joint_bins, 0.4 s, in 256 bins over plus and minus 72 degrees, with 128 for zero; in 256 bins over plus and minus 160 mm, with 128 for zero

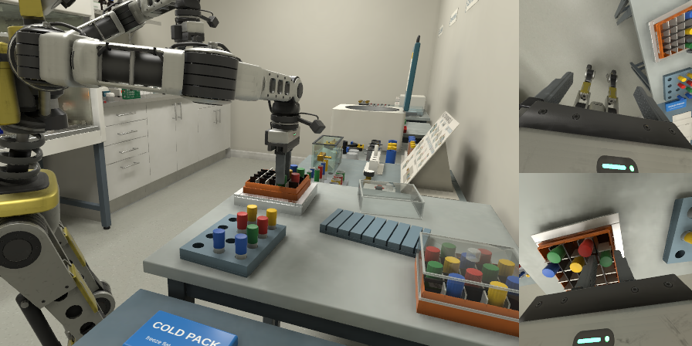R joints 84 47 -91 80 -93 84 -95, 518 -286 81, 0 0 -100, -78 -62 0, 32. L joints 118 18 -90 89 117 -99 74, 402 27 326, 0 0 -100, 0 -100 0, 110. Torso joints 439. Base. Camera 25 -983 337, 50 82 -28, 86 -51 3

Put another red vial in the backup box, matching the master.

133 140 130 142 130 134 130 74 128 128 128 128 128 128 128 255 128 128 128 128
